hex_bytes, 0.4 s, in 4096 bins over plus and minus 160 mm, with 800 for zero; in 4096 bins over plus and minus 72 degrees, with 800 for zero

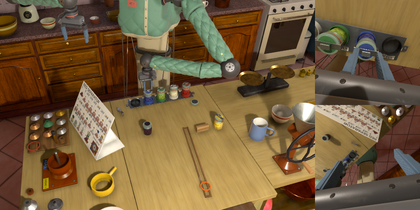R -425 720 1376, 0 100 0, -96 0 27, 110. L -69 1170 1548, 0 100 0, -97 0 -26, 35. Base. Camera 1297, 0 65 76, 100 0 0

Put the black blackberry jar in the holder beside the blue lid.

8077FE803800800800000CE490F7BD7FE8019BF59C800800800
